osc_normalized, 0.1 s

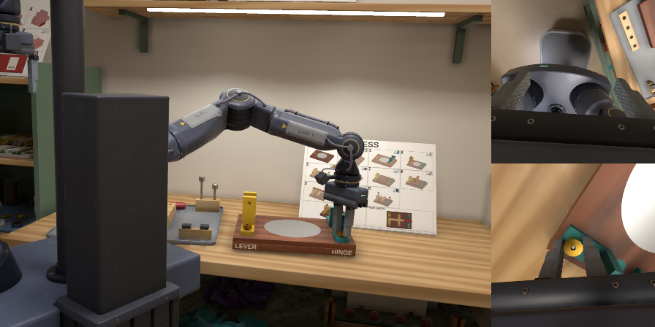R -252 -641 66, 1 2 -100, 96 -28 0, 25. L 303 -53 404, 0 0 -100, 0 -100 0, 110. Base. Camera -739 432 436, 60 -78 -17, -79 -61 4

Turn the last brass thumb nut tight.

[0.005, -0.002, 0.000, -0.006, -0.002, -0.265, 1.00, 0.000, 0.000, 0.000, 0.000, 0.000, 0.000, -1.00, 0.000, 0.000, 0.000]
